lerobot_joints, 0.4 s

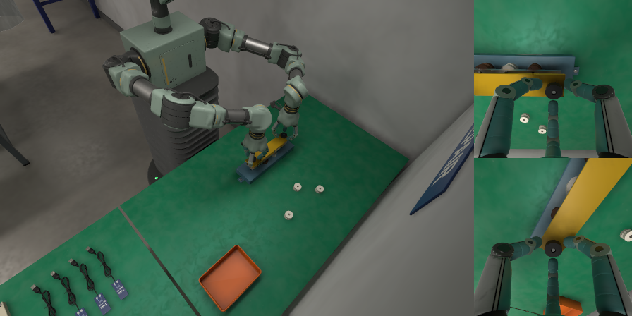R joints 103 4 -116 78 -95 82 -135, 530 21 911, 0 0 -100, 100 -1 0, 40, tips 0 -28 146, 24 14 147, -24 14 146. L joints 77 39 -74 94 -142 122 131, 531 220 912, 0 0 -100, -50 87 0, 40, tips 0 28 146, 24 -14 146, -25 -14 146. Torso joints 349. Base. Camera 914 -496 1787, -40 43 -81, 69 72 4
{"right_j1.pos": 102.6, "right_j2.pos": 3.7, "right_j3.pos": -115.6, "right_j4.pos": 78.3, "right_j5.pos": -95.3, "right_j6.pos": 82.0, "right_j7.pos": -134.7, "right_grip.pos": 28, "right_thumb_x.pos": 0.0, "right_thumb_y.pos": -28.4, "right_thumb_z.pos": 146.5, "right_index_x.pos": 24.2, "right_index_y.pos": 14.0, "right_index_z.pos": 146.7, "right_middle_x.pos": -24.1, "right_middle_y.pos": 14.0, "right_middle_z.pos": 146.4, "left_j1.pos": 77.2, "left_j2.pos": 38.7, "left_j3.pos": -73.7, "left_j4.pos": 94.3, "left_j5.pos": -141.9, "left_j6.pos": 122.2, "left_j7.pos": 131.3, "left_grip.pos": 28, "left_thumb_x.pos": 0.0, "left_thumb_y.pos": 28.5, "left_thumb_z.pos": 146.5, "left_index_x.pos": 24.3, "left_index_y.pos": -13.8, "left_index_z.pos": 146.2, "left_middle_x.pos": -24.6, "left_middle_y.pos": -13.8, "left_middle_z.pos": 146.4, "t1.pos": 348.5, "forward.pos": 0.0, "left.pos": 0.0, "turn_left.pos": 0.0}

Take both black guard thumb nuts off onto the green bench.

{"right_j1.pos": 102.0, "right_j2.pos": 4.2, "right_j3.pos": -113.9, "right_j4.pos": 78.6, "right_j5.pos": -97.3, "right_j6.pos": 83.6, "right_j7.pos": -70.8, "right_grip.pos": 28, "right_thumb_x.pos": 0.0, "right_thumb_y.pos": -28.5, "right_thumb_z.pos": 146.5, "right_index_x.pos": 24.1, "right_index_y.pos": 13.9, "right_index_z.pos": 146.8, "right_middle_x.pos": -23.6, "right_middle_y.pos": 14.7, "right_middle_z.pos": 146.2, "left_j1.pos": 84.6, "left_j2.pos": 39.7, "left_j3.pos": -84.8, "left_j4.pos": 94.6, "left_j5.pos": -131.2, "left_j6.pos": 112.1, "left_j7.pos": 74.3, "left_grip.pos": 28, "left_thumb_x.pos": 0.0, "left_thumb_y.pos": 28.8, "left_thumb_z.pos": 146.5, "left_index_x.pos": 24.5, "left_index_y.pos": -14.0, "left_index_z.pos": 146.3, "left_middle_x.pos": -25.0, "left_middle_y.pos": -14.2, "left_middle_z.pos": 146.4, "t1.pos": 348.5, "forward.pos": 0.0, "left.pos": -0.2, "turn_left.pos": 0.0}
